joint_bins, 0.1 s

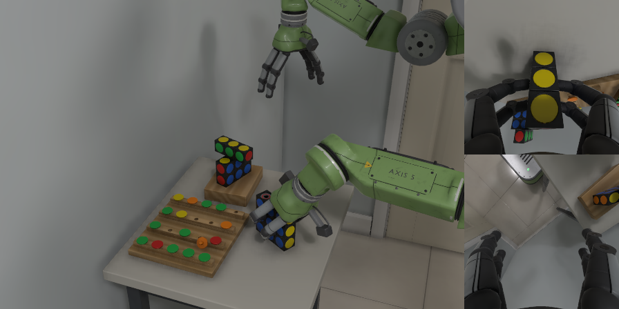R joints 9 -25 83 56 118 150 59, 460 -260 966, 0 0 -100, 65 76 0, 126, tips 18 -74 147, 18 74 147, -18 74 147, -18 -74 147. L joints -10 -48 43 97 33 -70 -95, 398 90 818, 48 -29 -83, 52 85 0, 30, tips 18 24 129, 18 -22 129, -18 -23 130, -18 23 130. Torso joints 754. Base. Camera 156 949 1518, 31 -80 -52, -94 -35 -2

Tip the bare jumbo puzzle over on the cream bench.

128 128 128 128 128 128 128 255 128 128 128 128 128 128 128 128 128 128 128 128 131 122 131 135 131 123 128 88 128 128 128 128 128 128 128 128 128 128 128 128 128 128 128 128
